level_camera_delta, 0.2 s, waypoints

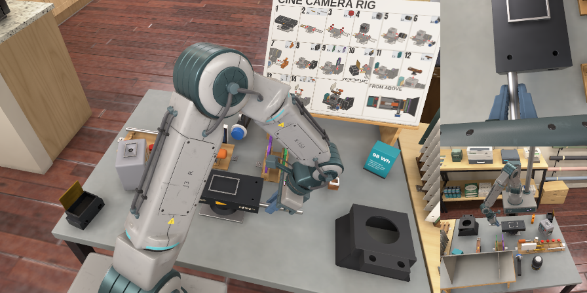R 120 719 489, -43 90 10, 23 0 97, 14. Base. Camera 795, -2 71 71, 100 2 0

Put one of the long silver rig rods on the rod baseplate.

R493500503500501499487 B500500500
